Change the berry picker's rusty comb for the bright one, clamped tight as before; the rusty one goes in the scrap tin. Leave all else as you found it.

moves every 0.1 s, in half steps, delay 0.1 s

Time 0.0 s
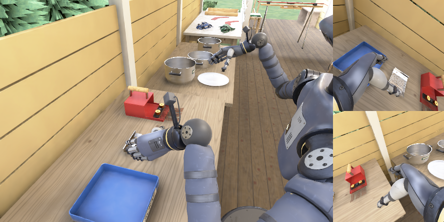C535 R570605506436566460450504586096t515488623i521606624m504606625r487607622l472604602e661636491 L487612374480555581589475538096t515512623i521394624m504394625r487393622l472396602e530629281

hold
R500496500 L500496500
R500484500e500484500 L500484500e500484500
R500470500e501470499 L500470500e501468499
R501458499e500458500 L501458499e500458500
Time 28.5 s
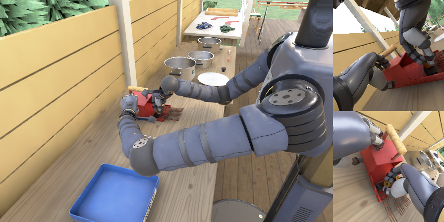C535 R492648462499600502449497586018t515530624i523563625m506563625r490540562l479540556e575630470 L465642461495569572504572431048t515485624i521422625m504421625r488421622l472419609e492600341

R499502501500406500500r500500497l500500498
R499502501500398500500
R497502503499396499500t500511497r500501497l500501498 Li501501500
R499502501497396500500 Lm500521494
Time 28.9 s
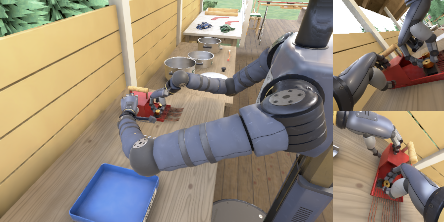C535 R492648462498600502404498528018t516530624i523564625m506563625r490540559l479540553e587624486 L465642461495569572504572431048t515485624i521422625m504422625r488421622l472419609e492600340

R499502501497396500500
R497502503497396500500r500501499l500501498
R496502502497398500500 Lm501521494
R496502502497400500500 Li500501500
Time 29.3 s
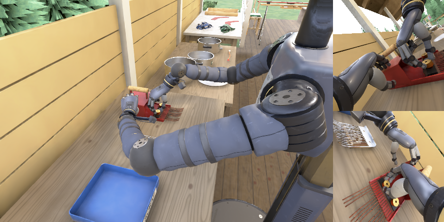C535 R493648463498600500412498452018t515530624i523563625m506563625r490541557l478541551e588614497 L465642461495569572503572431048t515485624i521422625m503422625r488421622l472419609e492600340

R496502502499398499500r499502499
R496502502500396500500
R497502500499394501500 Li499501500
R497502500497404500500
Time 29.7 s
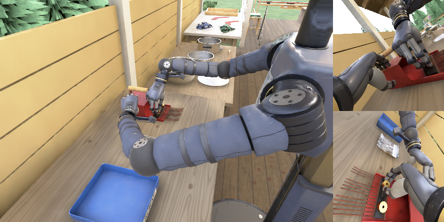C535 R493648463499600498471498404018t515530624i523563625m506563625r490543556l478542551e574608494 L465642461495569572503572431048t515485624i521422625m503422625r488421622l472419609e492600340

R497502500499426499500
R497502500500452500500 Lm501521495
R497502500500478500500
hold
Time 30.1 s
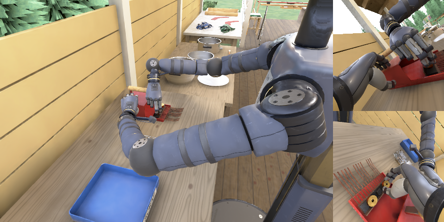C535 R492648463500600497510497401018t515529624i523563625m506563625r490543556l478542551e563603489 L465642461495569572503572431048t515485624i521422625m503422625r488421622l472419609e492600340

hold
R497500500t500507498i500496499m500498499
R497500500501510499500t500501500i500499500m500499500 Lm502521495
R497498500500540500500t500499500i500501500m500501500 Li500501500
R499496501500572500500t500498500i500503500m500503500
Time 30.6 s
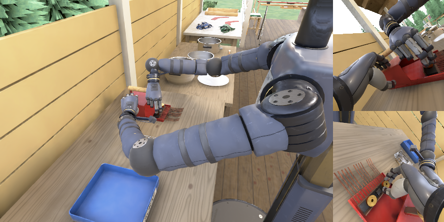C535 R492648462500600498503497400020t515528625i524563625m506563625r490543556l478542551e567605491 L465642461495569572503572431048t515485624i521422625m504422625r488421622l472419609e492600340

R500496503500592500500t500498500i500505500m500505500
R499498501500600500500t500495500i500507500m500506500r500499501l500499501 Li501501500
R497500500500602500500t500496500m500505501r500499502
R497502500500602500500r500498506l500499504e561538499
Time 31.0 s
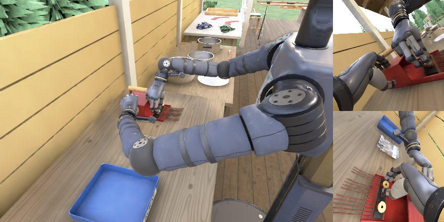C535 R492647463499600499438498421029t515524625i524569625m506568625r490542556l478541551e584611498 L465642461494569572504572431048t515485624i521422625m505421625r488421622l472419609e492600340

R497502500500602500500r500499504
R497502500500602500500m500501500r501498504l501499506e524542474 Lm500521494
R496502502500604500500r501498503
R497504500500606500500r500499503l501499504 Li499501500
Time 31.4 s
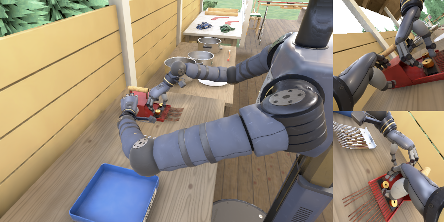C535 R493646462498600500401498487033t515523624i524571625m506570625r490540562l478540556e589620492 L465642461495569572504572431048t515485624i522422625m505421625r488421622l472419609e492600340

R496504502500606500500
R496504502501606499500r500500502
R496504502500608497500r500501502
R497504500500606497500e425510422
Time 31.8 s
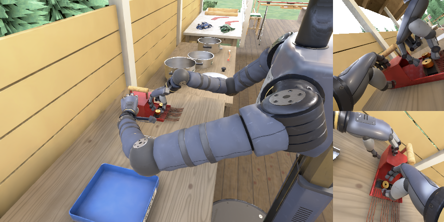C535 R492646462497600501422497562033t515523624i524571625m506571625r490539565l479539559e580629476 L465642461495569572504572431048t515485624i521422625m504422625r488421622l472419609e492600340

R497504500501588496500
R497504500501562496500e450492457
R497502500500534497500 Li500502500
R499502501501512499500
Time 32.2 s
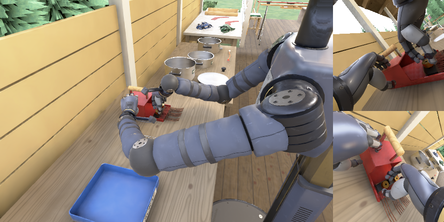C535 R492646462499600502469497595033t515523624i524571625m506571625r490540566l479539559e570628466 L465642461495569572503572431048t515485624i521422625m504422625r488421622l472419609e492600341

hold
hold
R497510500499498499500t500503500i500498500m500497500
R497514500499496499500t500505500i500495500m500495500 Lm500521495
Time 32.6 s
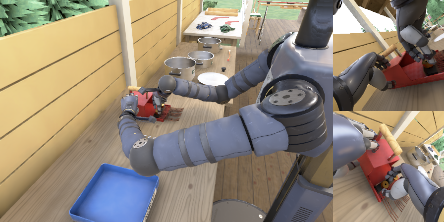C535 R492647462499600503471497596033t515523624i524571625m506571625r490540566l479539559e570628466 L465642461495569572503572431048t515485624i521422625m504422625r488421622l472419609e492600340

R497512503499496499500t500505500m500495500
R497506503500496500500t500505500i500495500m500495500 Li501501500
R497502503500494500500t500501500i500499500m500499500 Lm501521495
Rt500504499i500498499m500497499r500500499
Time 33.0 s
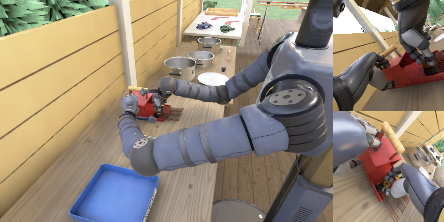C535 R492648462499600503468497595022t515528624i524565625m506565626r490540566l479539559e571629467 L465642461495569572503572431048t515485624i521422625m503422625r488421622l472419609e492600340

R497504503499496499500t500507498i500496499m500496498r500500497l500500497
R496504502501490499500t500504499i500498500m500498499l501500497 Li500501500
R496502502500462500500m500498499r500500497
R497502503499430499500t500505499i499498499m500497499r500500497l501501498
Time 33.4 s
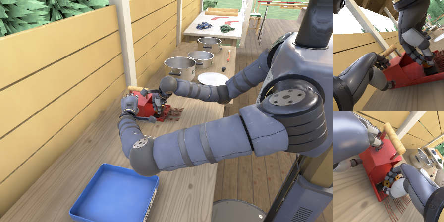C535 R492648462499600503460497592020t515530624i524564625m506565625r490540563l479539557e574629470 L465642461495569572503572431048t515485624i522422626m503421625r488421622l472419609e492600341

R499502504499410499500l500500498e560488574
R499502504500400500500t499506498i500498499r500500497l500500498 Li499502500m502521494
R500502503499396501500t499508498i500498500m500496499r500500497l500500498
R497502503499396501500t498509498i500497500l500501498
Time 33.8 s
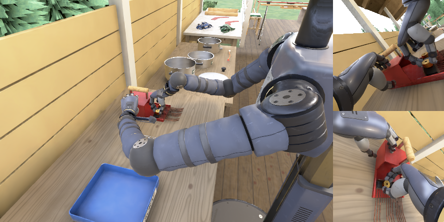C535 R492648462499600502411498545018t517530624i523563625m506564625r490540560l479539554e586625486 L465642461495569572503572431048t515485624i521422626m504421625r488421622l472419609e492600340

R497502503497396500500m500495498r500501498l500501498
R497502503499396499500
R496502504497398500500t499509497r500501498l500501499
R496502504497398500500r499501499l500501499
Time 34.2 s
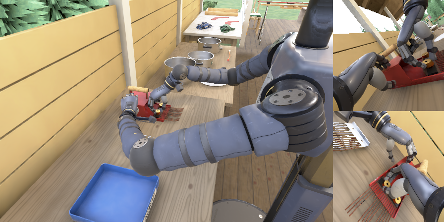C535 R493648462499600501405499468018t516531624i524563625m506564625r490541558l479540552e589614497 L465642461495569572504572431048t515485624i521422626m504422625r488421622l472419609e492600340

R496502504499400501500
R494502503499400501500t498508498i499497499r499501499l500501499 Li500501499
R494502503499398499500
R496502502499398499500
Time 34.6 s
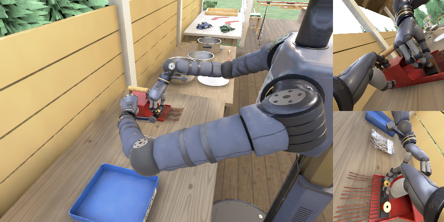C535 R493648463498600499453498412018t516531624i523563625m506564625r490542556l478542551e576608496 L465642461494569572504572431048t515485624i521422625m504422625r488421622l472419609e492600340

R494500500499414499500 Lm500521495
R494500500499438499500
R497500500499464499500
Li500501501
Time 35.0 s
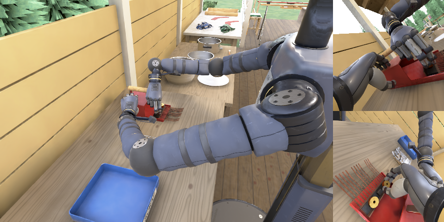C535 R493648463500600498507498400018t516530624i523563625m506564625r490542556l478542551e564603490 L465642461495569572503572431048t515485624i521422625m504422625r488421622l472419609e492600340

Rt498507498i500498499m500497499r500501500
Rt498509497m500496499
Rt498508498 Li501501500
Rt499503499i500499500m500498499
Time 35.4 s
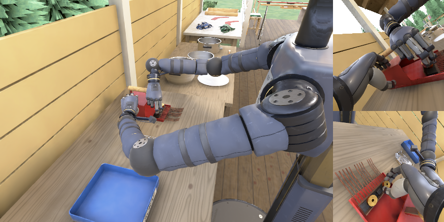C535 R493648463500600497510497401018t515530624i523562625m506564625r490543556l478542551e564603490 L465642461495569572503572431048t515485624i521422626m504422625r488421622l472419609e492600340

R494500500500506500500t500499500i500501500m500501500r500499500
R494498500500532500500t500498500i500502500m500502500
R496496502500564500500t500498500i500504500m500504500 Li500501500
R500498503500588500500t500497500i500505500m500505500
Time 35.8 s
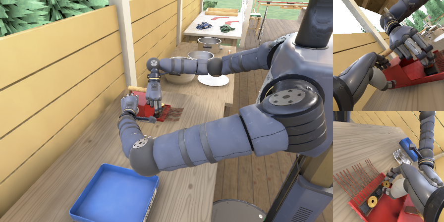C535 R492647462499600498493498400022t516527624i523564625m506565625r490542556l478542551e570606493 L465642461495569572503572431048t515485624i522422626m504421625r488421622l472419609e492600340

R500498503500600500500t500496500i500505501m500504500r500500503l500499503
R499500501500602500500i500504500m500503500r500499504
R497502500499598499500i500503500r500501505l501498506
R497502500497596500500i500502500r500499505l500499503e545530498
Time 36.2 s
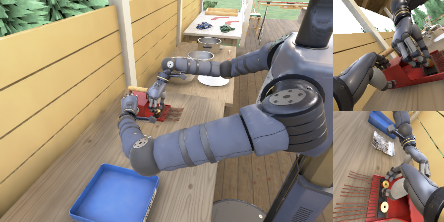C535 R493647463498600500427498431031t516524624i523569625m506570625r490541559l478541554e586611499 L465642461495569572503572431048t515485624i521422626m504422625r488421622l472419609e492600340

R497502500499598501500r500499505l500500503 Li499501500
R497504500500600500500l500500502
R496504502501602499500t499499500r500500502
R494504500501606499500r500500501 Lm502521494
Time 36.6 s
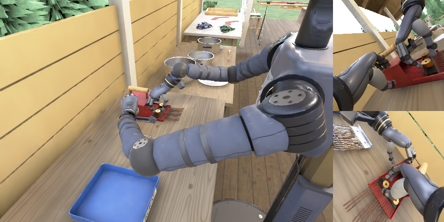C535 R493647462497600500400497499032t516523624i524571625m506570625r490540565l478540558e589619493 L465642461495569572503572431048t515485624i521422626m503422625r488421622l472419609e492600340

R494504500500608500500r500500501l501500501
R496504502500608497500
R497504503500608497500
R497502500501596499500l500499501 Li500502499
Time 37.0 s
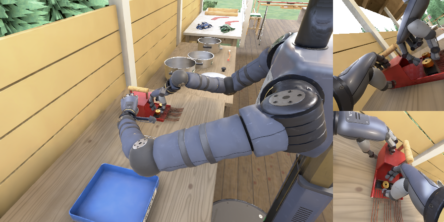C535 R492646462497600501430497572033t515523624i524571625m506570625r490540566l479540559e577627476 L465642461495569572504572431048t515485624i521422626m505421625r488421622l472419609e492600340

R499504499501572496500
R499504501501546496500
R499504501 Li501501500
R499504501500504497500 Lm500521494
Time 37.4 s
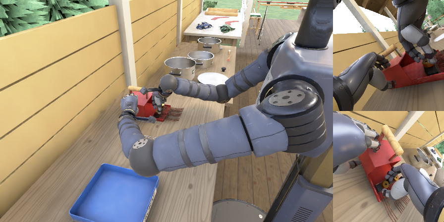C535 R492646462498600503471497596033t515523624i524571625m506570625r490540566l478539559e570628467 L465642461495569572504572431048t515485624i521422625m505422625r488421622l472419609e492600340

hold
hold
R496508502t500504500i500496500m500496500
R496512502500496500500 Lm500521495
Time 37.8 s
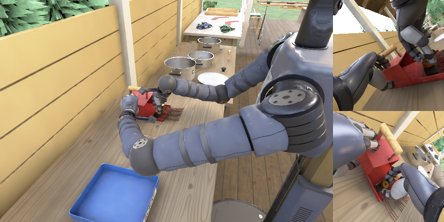C535 R492647462499600503471497596033t515523624i524571625m506570625r490540566l478539559e570628467 L465642461495569572504572431048t515485624i521422625m504422625r488421622l472419609e492600340

R497510500500494500500t500504500i500496500m500496500 Li500501501
Rt500504500i500496500m500496500
R497504503499496499500i500496500m500496500
R497504503499494499500t500504500i500496500
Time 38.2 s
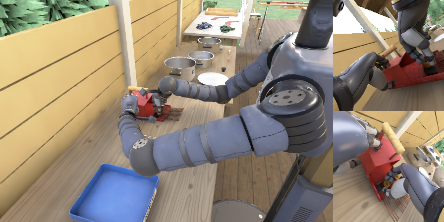C535 R492648462499600503468497595022t515528624i524566625m506565625r490540566l478539559e570628467 L465642461495569572503572431048t515485624i521422626m503422625r488421622l472419609e492600340

R497502503500494500500t500502500i500499500m500499500 Li499501500
R497502500500490500500t501507498i500498499m500498499r500500497l501501498
R497504500500462500500e525496534
R497504503500432500500t501509498i499495499m500495499r500500497l501501497
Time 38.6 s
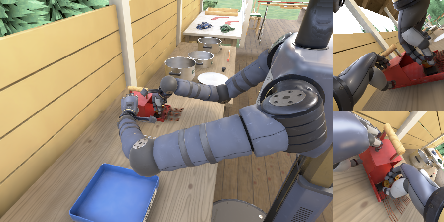C535 R492648462499600502460497591020t515530624i524565625m506564625r490540565l479540558e573628471 L465642461495569572503572431048t515485624i521422626m503421625r488421622l472419609e492600340

R497502503499410499500m500495499r500500497 Li500501499m502521494
R497502503499400499500t500508498r500500497l500500498
R497504503500396500500t500510497i499494498r500500497l500500498e558466578
R497504500499396501500m500495498r500500497l500500498
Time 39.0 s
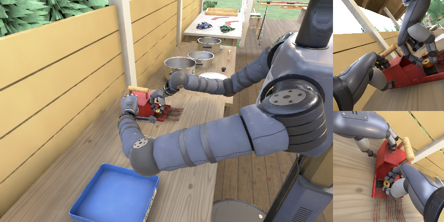C535 R492648462499600502410498544018t516530624i523564625m506563625r490540561l479540556e586623487 L465642461495569572503572431048t515485624i521422625m504422625r488421622l472419609e492600340

R499504501497396500500t499511497l500501498 Li500501500
R497502503499398499500r500501497l500501498
R496502502499400499500l500501498
R496502502497404500500e475456524
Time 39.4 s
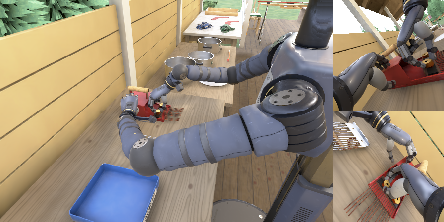C535 R493648462498600501405498468018t515530624i523564625m506563625r490541558l478541553e589613498 L465642461495569572504572431048t515485624i521422625m505422625r488421622l472419609e492600340

R497502503497404500500
R497502503499402499500r500501499l500500499 Lm500521495
R497502500499398499500 Li501501501
R497502500500396500500
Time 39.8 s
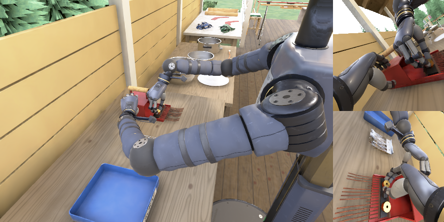C535 R492648463499600499451498413018t515530624i523564625m506563625r490541557l478541552e577606497 L465642461495569572504572431048t515485624i521422625m504422625r488421622l472419609e492600340

R497502500499412501500r499502499
R497502500499436499500e442470474
R497502500499464499500
R497502500500486500500 Li500502499
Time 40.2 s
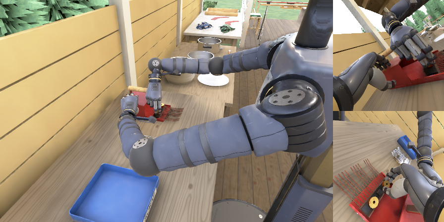C535 R492648463500600497507497400018t515530624i523563625m506562625r490543556l478541551e564601491 L465642461495569572503572431048t515485624i522422626m504422625r488421622l472419609e492600340

hold
Li499501499
Rt500510497i500496499m500496498 Li499501500
Rt500504499i500498499m500498499
R497500500501504499500t500499500i500501500m500501500
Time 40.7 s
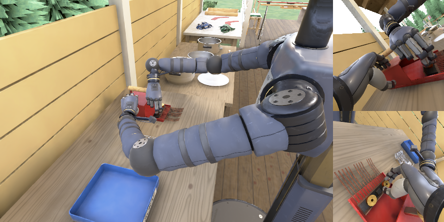C535 R492648463499600497510498401018t515529624i524563625m506562625r489543556l478541551e564601491 L465642461495569572503572431048t515485624i521422625m504422625r488421622l472419609e492600340

R497498500501530499500t500499500i500502500m500502500 Lm501520495
R497496503500562500500t500498500i500503500m500503500
R500496503499586501500t500497500i500505500m500505500
R500498503500600500500t500496500i500505500m500506500r500499502l500500501
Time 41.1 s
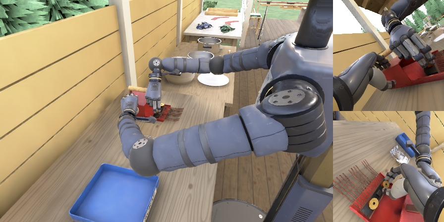C535 R492647462499600499478498402024t515527624i524566625m506565625r489543556l478541551e574604497 L465642461495569572503572431048t515485624i521422625m504422625r488421622l472419609e492600340

R499500501499600499500m500505500r500498506l500499503
R497502500499596501500r500499504l501497504
R497502500499594501500r501497504l501498505
R497502500499592499500i500501500r501498504l501500503e528526493
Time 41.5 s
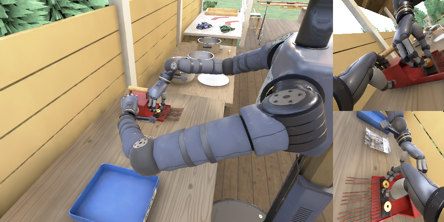C535 R493647462498600500418498443032t515523624i524570625m506570625r490542560l478539555e588608501 L465642461495569572503572431048t515485624i521422625m504422625r488421622l472419609e492600340

R496504502499594499500l501500503
R494504500500600500500r500500502
R494502500500604500500r500500502l500500502 Li500502500
R494502503501606499500l500500502
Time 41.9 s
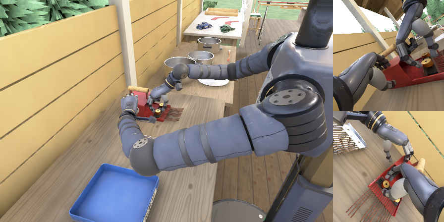C535 R493646462497600500401497513033t515523624i524571625m506571625r491540564l479539558e587617494 L465642461495569572503572431048t515485624i521422625m504422625r488421622l472419609e492600340

R494504503501608499500
R496506502501608499500r499501501
R497504500500602497500
R497504500501580496500e440504439 Li501501500
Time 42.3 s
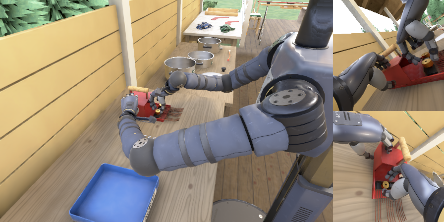C535 R492646462497600501440497580033t515523624i524571625m506571625r490540566l479539560e574624477 L465642461495569572503572431048t515485624i521422625m504422625r488421622l472419609e492600340

R497504500501554496500e450472489 Lm502521495
R499504504500528497500e469468513
R499502507500510497500 Lm501521495
Li499502500
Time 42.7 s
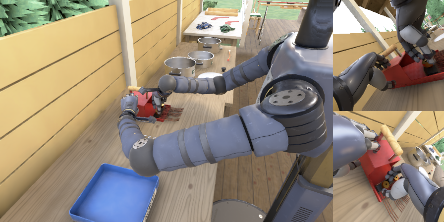C535 R492647463499600502471497596033t515523624i524571625m506571625r490540566l479539560e567620476 L465642461495569572504572431048t515485624i522422625m505421625r488421622l472419609e492600340

R497502500
hold
Rt500501500i500501500
R499506501500498500500t500505500i500497500m500496500
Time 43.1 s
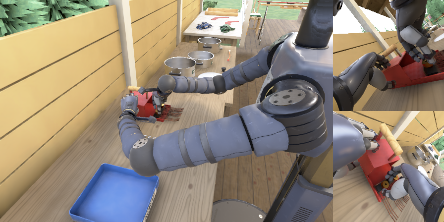C535 R492646462500600502471498596033t515523624i524571625m506571625r490540566l479539560e567620476 L465642461495569572504572431048t515485624i521422626m505421625r488421622l472419609e492600340

R497512500500496500500i500494500
R499512501500496500500t500505500i500497500m500496500
R497508503500496500500t500504500i500497500m500496500
R497504503500496500500t500503500i500497500m500496500
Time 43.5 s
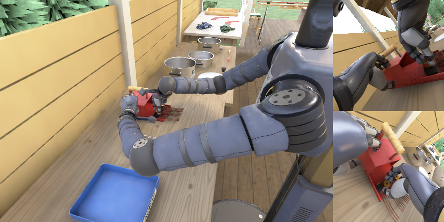C535 R492648462499600503469497595023t515528624i524567625m506566625r490540566l479539560e568621477 L465642461495569572504572431048t515485624i521422626m504421625r488421622l472419609e492600340

R496502502499496499500
R496502502499494499500t500501500i500501500m501500500
R499502501500494500500t501505499i499500500m500498499r500500499l500500499
R499504501500474500500t501509497i499498499m500496498r500500497l501500497
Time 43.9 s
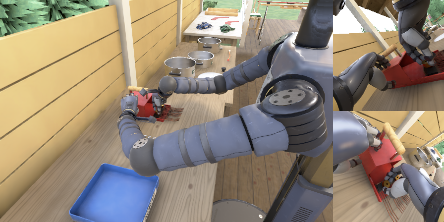C535 R492648462499600502465498594021t515529625i524565625m507565625r490540566l479539560e569621477 L465642461495569572504572431048t515485624i521422626m504421625r488421622l472419609e492600340

R497504503500442500500t501510497
R497502503500418500500i500496499m500494498r500500497e554478569 Lm500521494
R499502504499404499500t499510497r500500497l501500497
R497502503499398499500
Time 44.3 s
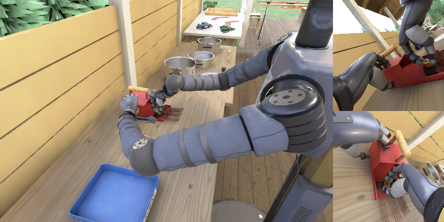C535 R492648462499600502426497568018t516531624i523564624m506564625r490540563l479539557e579617490 L465642461495569572503572431048t515485624i521422626m504421625r488421622l472419609e492600340

R497502503499396501500r500500497 Li499501499
R497502503499398501500r500501497l500500498
R497502503497404500500e523444549
R496502502497408500500r500501497l500500498 Li500501500
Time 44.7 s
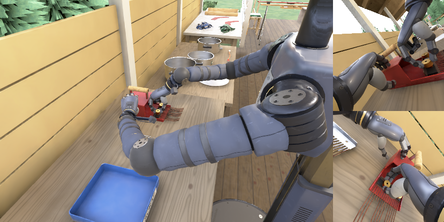C535 R493648462498600501400498497018t516531624i523564624m506564625r490540559l479539554e588607503 L465642461495569572503572431048t515485624i520422625m503422625r488421622l472419609e492600340

R494502503497412500500 Li501501500
R494500503499416501500
R494502503500414500500t498510498r500501499l500501499
R496502502499410499500 Li500501501m501520495
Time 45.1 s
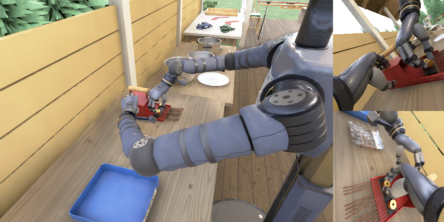C535 R493648463498600499423498436018t516531624i523563624m506564625r490541557l479539552e584601504 L465642461495569572503572431048t515485624i521422625m503422625r488421622l472419609e492600340

R496502502499406499500
R494502500500400500500t498510497i500498500r499501499l500501499
R494502500500408500500
R496502499499430499500 Lm502520495
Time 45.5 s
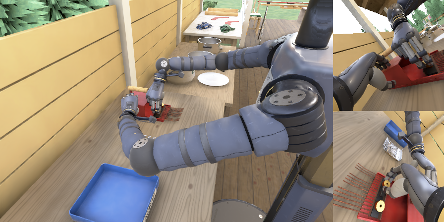C535 R493648463499600498484498401018t516531624i524563625m506564625r490542556l478541551e569599497 L465642461495569572503572431048t515485624i521422626m503422625r488421622l472419609e492600340

R496500499499458499500
R496500499500482497500
R496502499501494499500
hold
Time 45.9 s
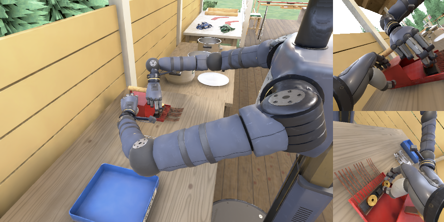C535 R492648463500600497510497401018t516531624i524563625m506564625r490542556l478541551e563597493 L465642461495569572503572431048t515485624i521422626m505422625r488421622l472419609e492600340

Li500501499
R497500497501502499500t499505499i500499500m500497499
R496500499501504499500t500501500i500500501m500499500
R496498499500522500500t500499500i500502500m500502500e519500515 Lm500520496
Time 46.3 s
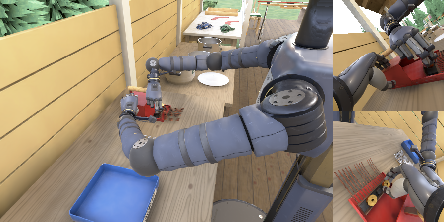C535 R492648463500600498509498400019t516530625i524564625m507564625r490542556l478541551e564597493 L465642461495569572504572431048t515485624i521422625m505422625r488421622l472419609e492600340

R497496500500554500500t500498500i500503500m500503500
R500496500500580497500t499497499i500504499m500505500
R500498503499596499500t499495499i500505500m500505500r500499502l500499501
R500500503500600500500t499495500i500504500r500498506l501497503
